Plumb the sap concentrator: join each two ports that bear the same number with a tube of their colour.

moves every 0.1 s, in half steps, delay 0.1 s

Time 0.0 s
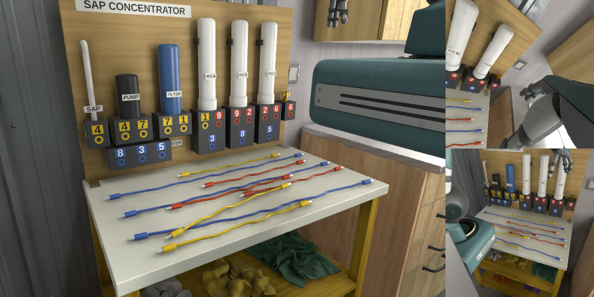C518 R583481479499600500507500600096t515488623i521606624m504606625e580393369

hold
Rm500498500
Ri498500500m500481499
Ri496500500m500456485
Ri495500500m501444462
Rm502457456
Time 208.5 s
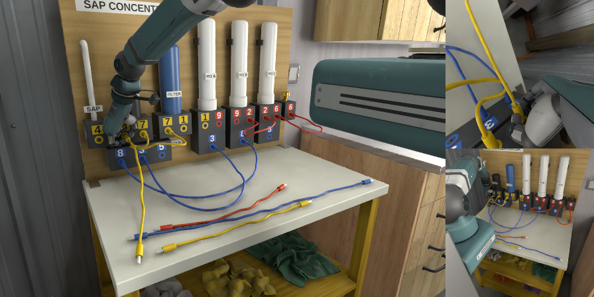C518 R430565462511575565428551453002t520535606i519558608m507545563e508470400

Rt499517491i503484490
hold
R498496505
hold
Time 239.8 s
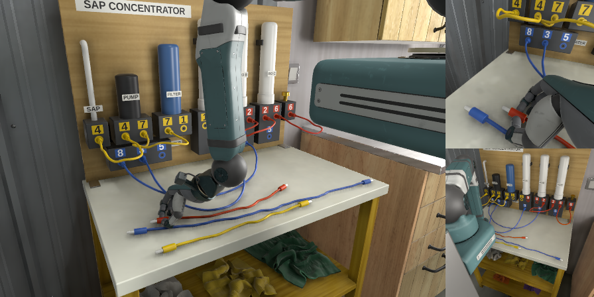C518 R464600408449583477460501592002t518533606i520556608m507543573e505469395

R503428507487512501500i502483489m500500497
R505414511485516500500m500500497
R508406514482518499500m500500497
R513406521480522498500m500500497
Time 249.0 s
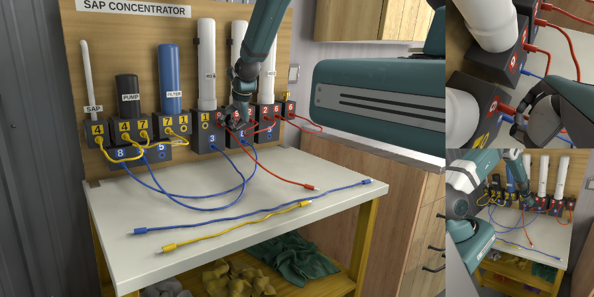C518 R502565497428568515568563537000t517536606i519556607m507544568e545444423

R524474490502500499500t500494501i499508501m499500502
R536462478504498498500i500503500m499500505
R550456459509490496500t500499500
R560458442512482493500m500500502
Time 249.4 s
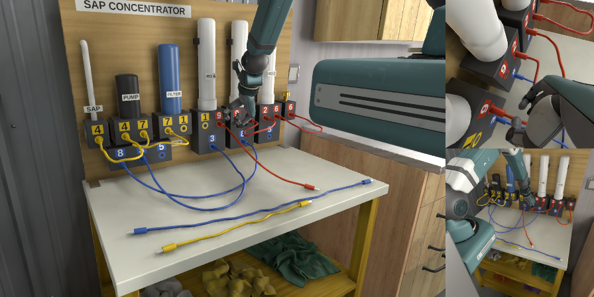C518 R511556490429569514567560543008t518530606i518564607m506543574e549435420

R572474435514480492500m500500501
R580490438515480489500
R584500441515482489500
R584506443515484489500
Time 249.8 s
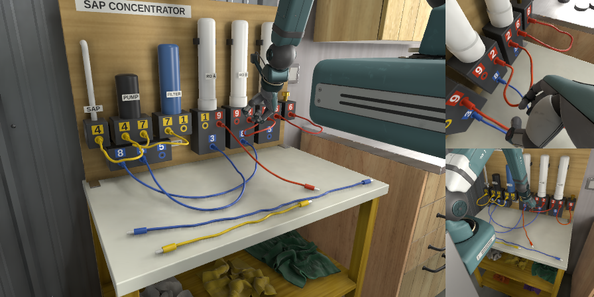C518 R526554478432572513565551557008t518530606i518564607m506543574e557424416

R587510444516486487500
R588512445516488487500
R588518447513490486500
R587522448513490484500
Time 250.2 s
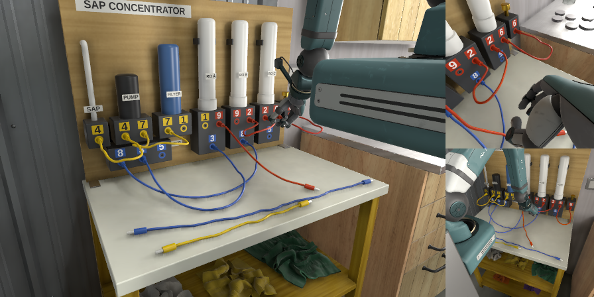C518 R545557466438577516563537568008t518530606i518564607m506543574e565422416

R583534450513492484500
R580544453514492481500
R572560459514490481500
R561572464511490480500
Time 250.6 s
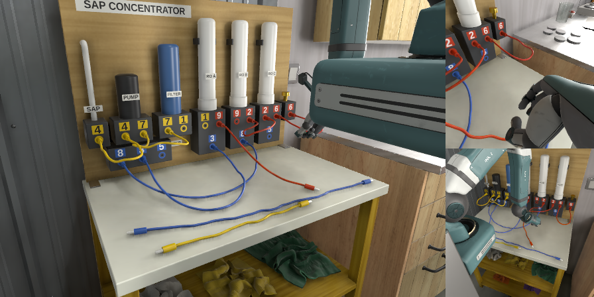C518 R564569455449584520561519577008t518530606i518564607m506543574e574430424

R550584470511488480500
R542588476513486479500
R533582482511488480500
R525566487508490483500
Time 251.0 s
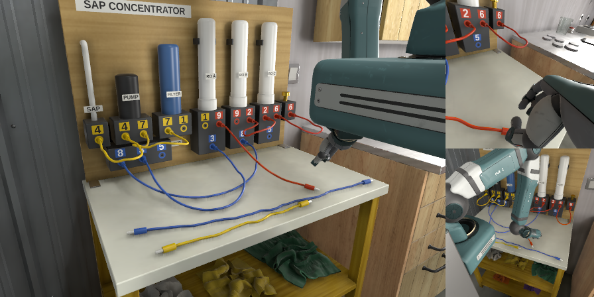C518 R571585451458588522556506582008t518530606i518564607m506543574e580452434

R518546490504492490500
R510530493503496492500
R505516496
hold
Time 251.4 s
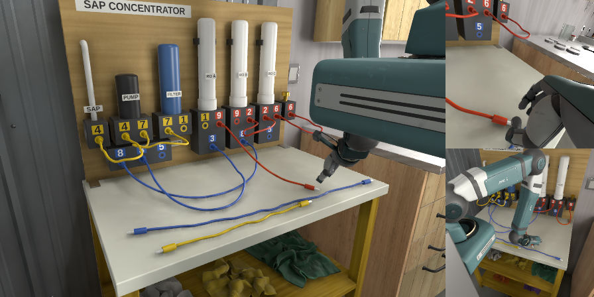C518 R574592450463590523553500585008t518530606i518564607m506543574e582462436

hold
hold
R495504504498492494500
R489510509495486489500
R483514511494480485500
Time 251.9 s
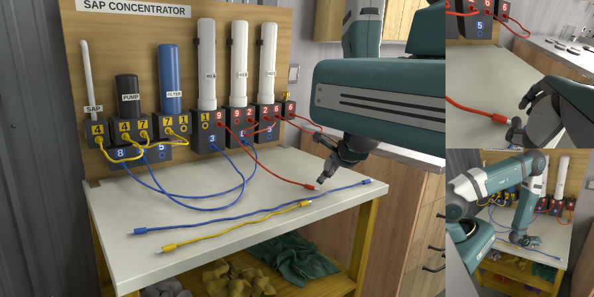C518 R573593450465592520549499587008t518530606i518564607m506543574e581462436

R479516511493476483500
R479520511492474482500
R481524510492474482500
R484522509494476485500
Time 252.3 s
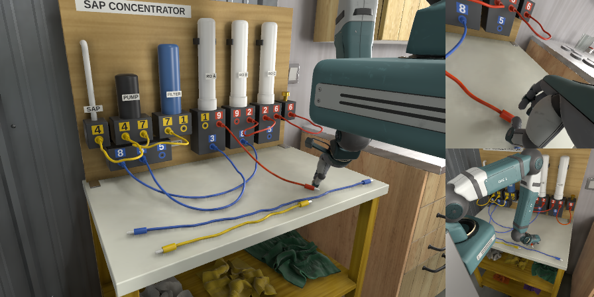C518 R569598452474596509531499595008t518530606i518564607m506543574e577462436

R487520505495480487500
R492514501496486491500
R494510502498490494500
R496506502498494496500
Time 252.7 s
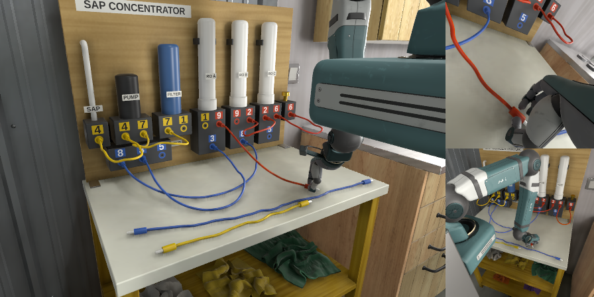C518 R568601453481598504521500598008t518530606i518564607m506543574e575463437

hold
hold
R502500499501502502500t500505500i500496500
hold
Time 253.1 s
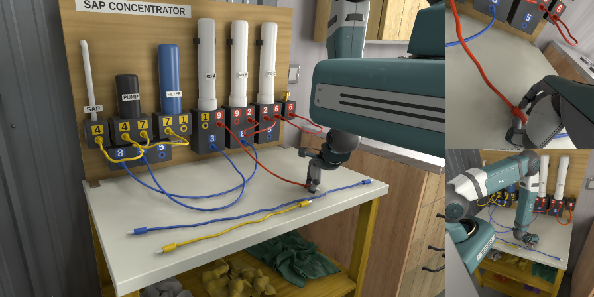C518 R567602453481598504519500598007t518531606i518563607m506543574e574464437

R500500500i500496500
R500500500499498498500i501495500
R498500501498492494500t500498499i500499499
R498500501495486489500t500500498i500497498m500500498
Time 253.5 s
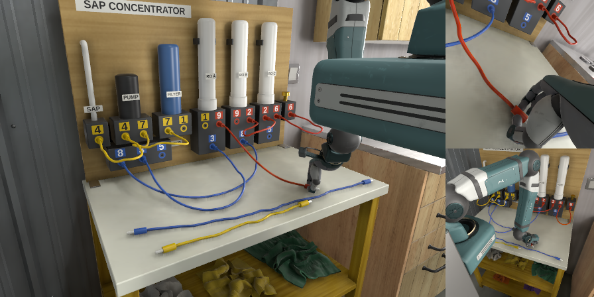C518 R567602453482598503518500598002t518534607i518560608m506543574e574463437

R496500502494478485500t500503497i500496497m500500497
R495498504493474483500m500500497
R494498507497472482500t501505498i501496499m500500497
R493500505499470481500m500500497
